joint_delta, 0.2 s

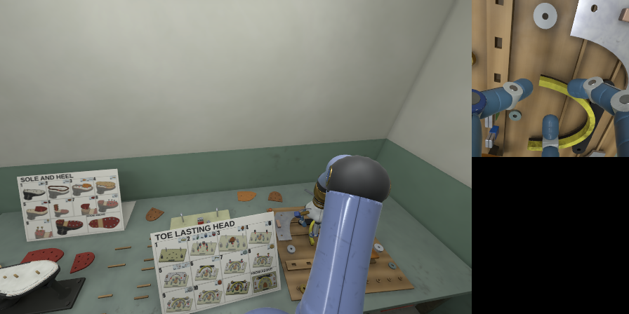R joints 32 34 -1 102 2 44 -11, 458 -251 125, 0 1 -100, 92 -40 0, 40, tips 0 -28 146, 24 14 146, -24 14 146. Torso joints 585. Base. Camera 28 137 808, 82 -14 -56, -16 -99 0

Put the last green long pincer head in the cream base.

R581494516511486496362499t500500500i500500500m500500500 B500500500
